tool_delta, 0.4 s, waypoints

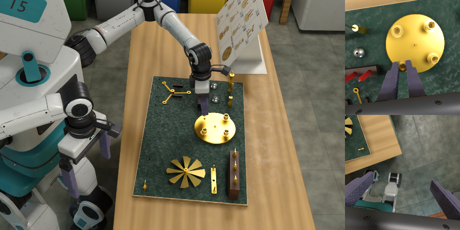R -187 939 696, 0 100 0, -47 0 -88, 128. L 148 1199 1185, 13 99 -1, -7 0 -100, 17. Base. Camera 2137, 2 72 69, 100 -2 0

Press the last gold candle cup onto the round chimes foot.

R500500500 L501499504501501499484 B500500500
